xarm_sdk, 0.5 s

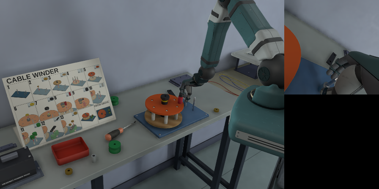R 453 -275 65, 7 3 -100, 73 -68 3, 31, tips 15 24 124, 24 70 125, 6 70 125. Base. Camera 41 937 787, 42 -76 -49, -86 -50 3
arm.set_servo_cartesian([453.2, -275.4, 65.2, 178.2, -4.3, 47.4])
arm.set_gripper_position(272)
arm.move_thumb(14.9, 24.0, 124.4)
arm.move_index(23.6, 69.9, 125.2)
arm.move_middle(6.0, 69.5, 125.3)
base.move(0.0, 0.0, 0.0)

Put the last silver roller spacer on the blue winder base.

arm.set_servo_cartesian([512.5, -214.6, 142.0, 178.2, -2.3, 59.7])
arm.set_gripper_position(277)
arm.move_thumb(15.0, 23.6, 124.4)
arm.move_index(23.6, 70.2, 125.1)
arm.move_middle(6.0, 69.8, 125.2)
